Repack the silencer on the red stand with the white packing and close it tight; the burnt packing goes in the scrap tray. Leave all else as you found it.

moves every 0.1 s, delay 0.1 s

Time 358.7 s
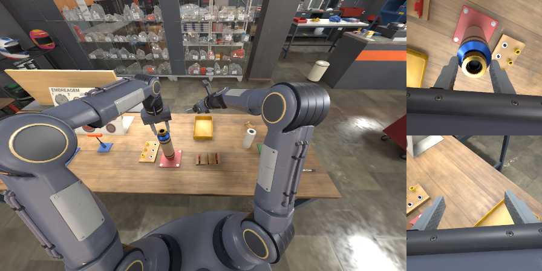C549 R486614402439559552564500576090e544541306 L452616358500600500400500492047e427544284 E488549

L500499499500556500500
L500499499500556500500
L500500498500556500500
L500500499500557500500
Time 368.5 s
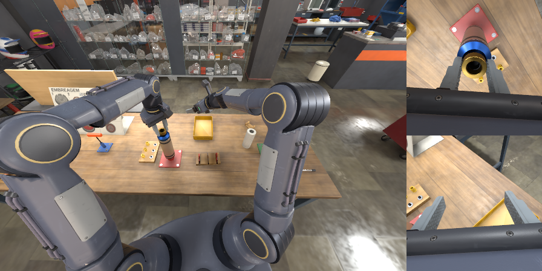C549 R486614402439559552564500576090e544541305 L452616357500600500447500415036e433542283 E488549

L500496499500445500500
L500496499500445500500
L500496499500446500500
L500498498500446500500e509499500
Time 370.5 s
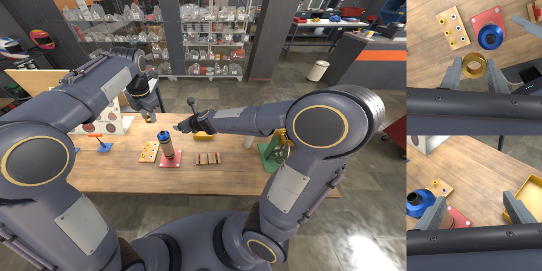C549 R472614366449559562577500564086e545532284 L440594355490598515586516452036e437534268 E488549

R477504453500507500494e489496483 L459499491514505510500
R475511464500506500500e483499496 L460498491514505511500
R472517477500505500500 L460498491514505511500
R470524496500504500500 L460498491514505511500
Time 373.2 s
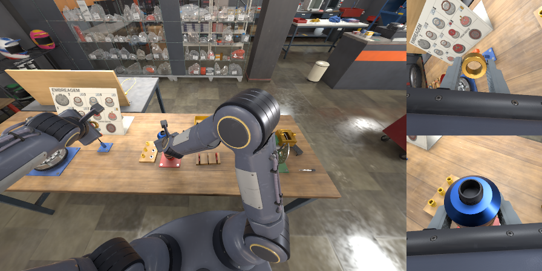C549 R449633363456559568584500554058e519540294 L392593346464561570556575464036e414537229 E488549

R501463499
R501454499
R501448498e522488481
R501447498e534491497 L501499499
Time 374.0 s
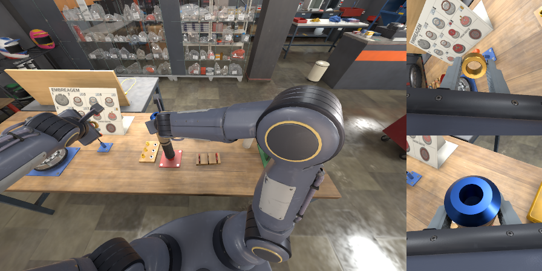C549 R449599362457560568584500554058e537533285 L391593345464561570556575464036e414537228 E488549

R502461498
R502475499
R501486499
R501494499
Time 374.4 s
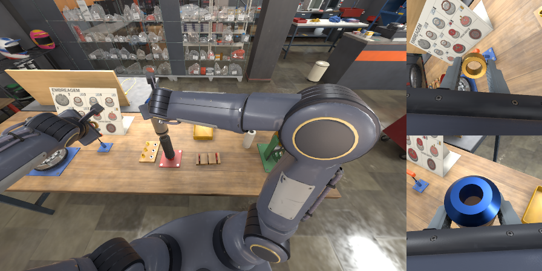C549 R449584362456559568584500554058e542533285 L391593346464561570556575464036e414537228 E488549

hold
hold
R504499512
R508499526500501500500
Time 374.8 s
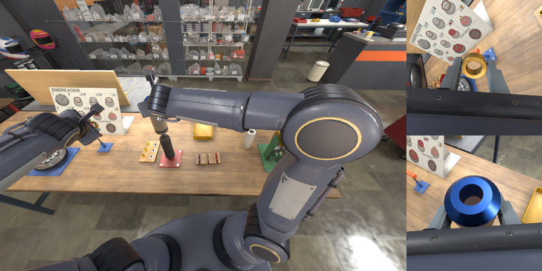C549 R450584364456559568584500554058e542533286 L391593346464561570556575464036e414537229 E488549

R511502539
R512505545500502500500
R513510547
R513516546501502500500
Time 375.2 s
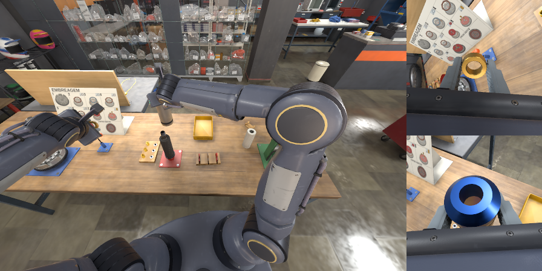C549 R454587383458560568585500552058e539536295 L391593345464561570556575464036e414537228 E488549

R512523542
R511529539501501500500
R510534535
R510538530500501500500e485516522
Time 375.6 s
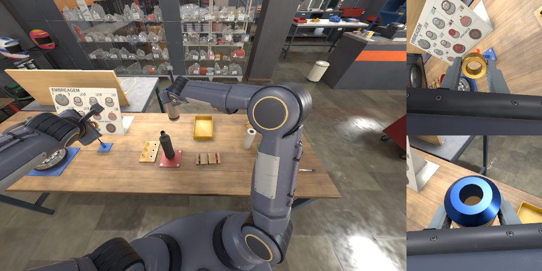C549 R458599400459559569586500551058e536542306 L391593345464561570556575464036e414537228 E488549

R508542525500502501500e482516519
R506544520e480516518
R505548514
R504549509
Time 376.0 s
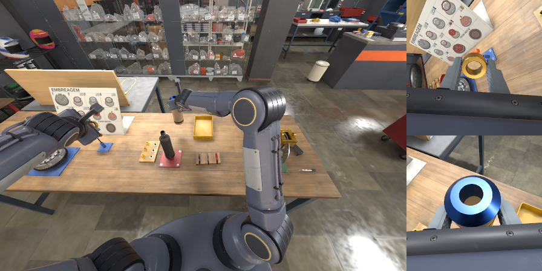C549 R461618409460559570587501549058e528548313 L391593345464561570556575464036e414537228 E488549

R502550503
R501548500
R501540499
R501529499
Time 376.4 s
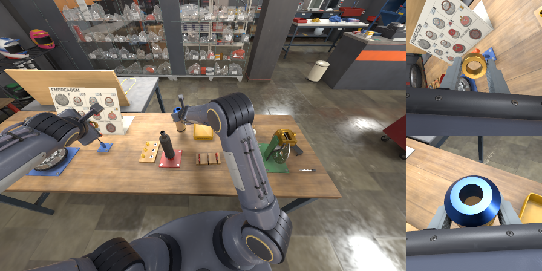C549 R461639411460559570587501549058e512555314 L391593345464561570556575464036e414537228 E488549

R501519499
R501516499500500499528
R501509499
R502504499
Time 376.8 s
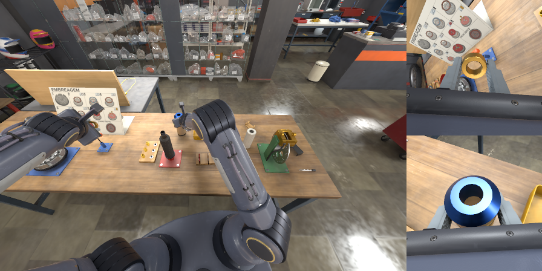C549 R461646411460559570587500549058e506559314 L391593345464561570556575464036e414537228 E488549

hold
R501501499
hold
hold
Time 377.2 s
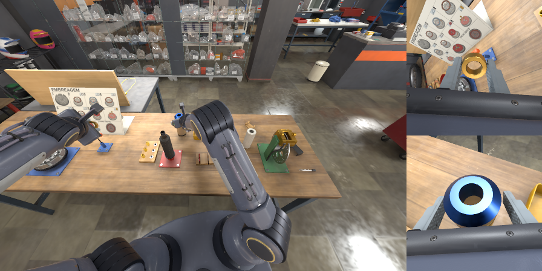C549 R461646411460559570587500549086e505560314 L391593345464561570556575464036e414537228 E488549

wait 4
R502499499
hold
hold
hold
R507490489
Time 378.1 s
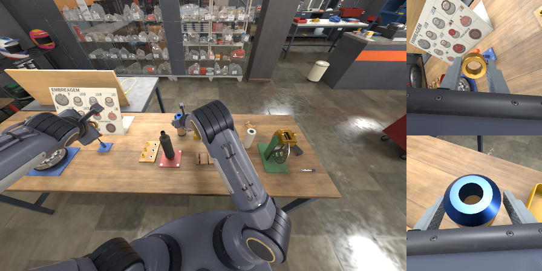C549 R461646411460559570587500549086e505559314 L391593345464561570556575464036e414537228 E488549

R513481478500500500494
R518474467500499501500
R522472460500497500500
R522471456500495500500
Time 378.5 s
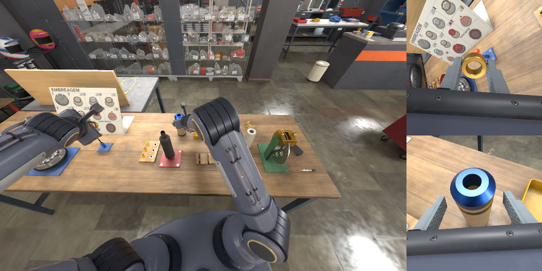C549 R466640403460559570587500550086e508552307 L391593345464561570556575464036e414537228 E488549

R518473454500494500500
R512476452500494500500
R505478448500493500500
R496481446500492500500
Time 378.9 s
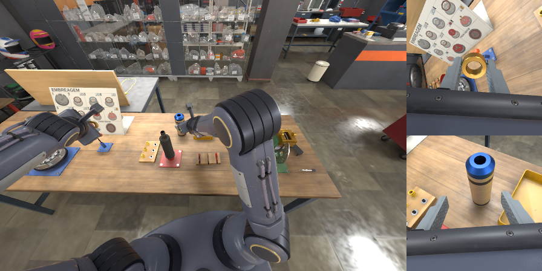C549 R473628384454559567583500556080e519539292 L391593345464561570556575464036e414537228 E488549

R489485447500492499500
R481490449500493499500
R475494452500493500500
R476497461500494500500
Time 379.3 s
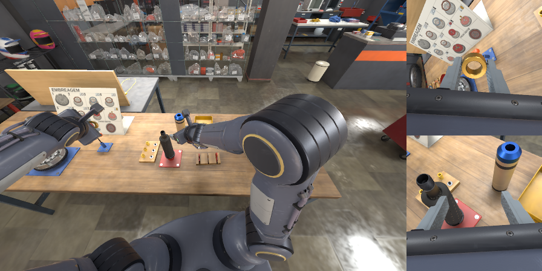C549 R467622359447559561575500566080e526532273 L391593346463561570556575464036e414537229 E488549

R482498473500496500500
R491499486
R498500495
hold
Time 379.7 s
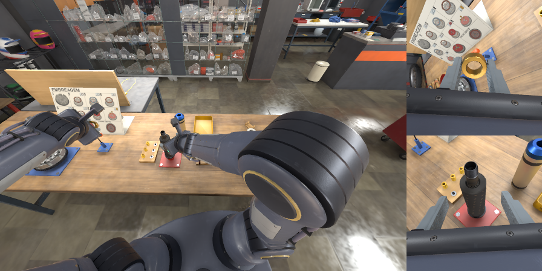C549 R460621350444559558572500569080e524532268 L391593346464561570556575464036e414537229 E488549

hold
R495506505500500500493
R489513511
R483520518
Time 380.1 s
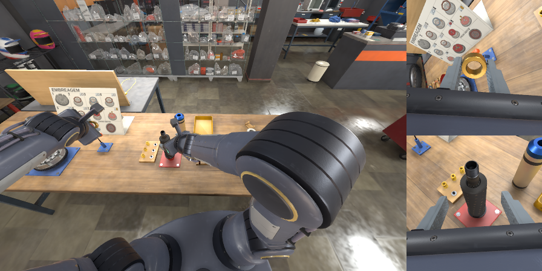C549 R459623352444559558572500569080e518534271 L391593346463561570556575464036e414537229 E488549

R481522519
R483521517
R487517513
R491513510
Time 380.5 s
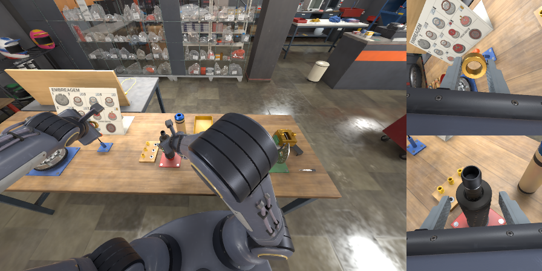C549 R451632359444559558572500569073e505541277 L391593346464561570556575464036e414537228 E488549

R493511508500500501460
R496507505500500501460
R499502502500500500460
R500500500500500500490
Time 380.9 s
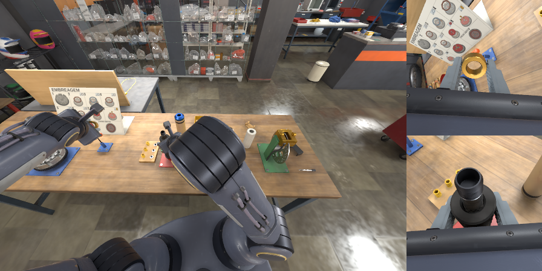C549 R448636362444559558572500569049e501543280 L391593346464561570556575464036e414537228 E488549

R500500500500500500490
R500500500500500500490
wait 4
R501487499
R501473499
